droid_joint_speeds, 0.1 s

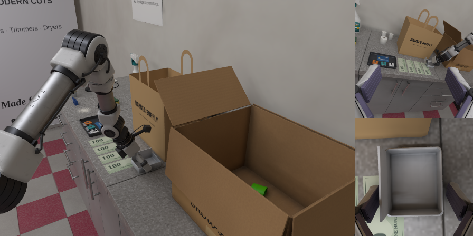R joints 130 11 112 -106 -24 137, 579 -375 14, 34 -33 -88, -71 -71 0, 96. L joints 167 49 111 52 -46 81, 545 282 366, 48 -87 -11, -80 -48 36, 96. Torso joints 637. Camera -280 -725 648, 88 22 -43, 24 -97 0

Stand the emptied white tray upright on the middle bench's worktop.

[0.09, 0.00, 0.06, 0.08, -0.01, -0.08, 0.00, 0.00, 0.00, 0.00, -0.01, 0.00, 0.00, 0.00, 0.000]
